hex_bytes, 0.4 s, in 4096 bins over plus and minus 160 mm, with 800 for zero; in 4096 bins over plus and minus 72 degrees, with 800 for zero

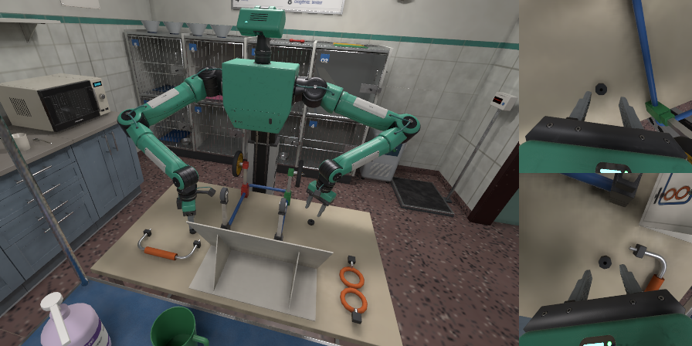R -242 692 731, 1 100 0, 24 0 -97, 53. L 273 673 807, -15 99 4, -72 -14 68, 53. Base. Camera 761, 3 52 85, 100 -5 0

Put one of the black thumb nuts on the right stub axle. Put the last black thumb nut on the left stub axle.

7FC7F980F8017F97FF84582A7CB8DA8D27B3734846800800800
